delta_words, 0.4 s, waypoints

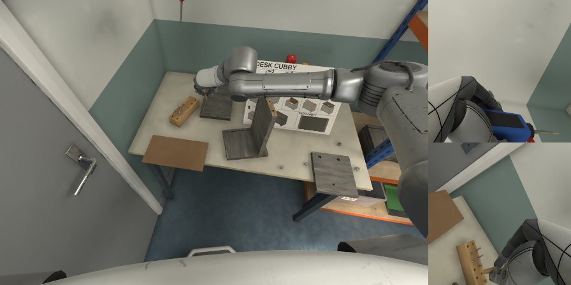R -30 527 580, -1 90 44, -99 -5 9, 0, tips 18 44 134, 17 64 136, 7 48 70, -11 46 62. L -81 187 675, -62 75 22, -13 18 -98, 35, tips 14 -24 133, 22 -75 136, 6 -75 136, -12 -71 131. Base. Head -5 56. Camera 1584, 0 83 56, 100 0 0

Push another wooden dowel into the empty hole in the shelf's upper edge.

R right 54 up 34 near 33 tipnear 1 ccw 7 tipleft 1t500508497i501492497m500501498r500500500 L right 1 up 1 tipaway 0 close 15t514440465i500536485m499520492r501508498 B500500500
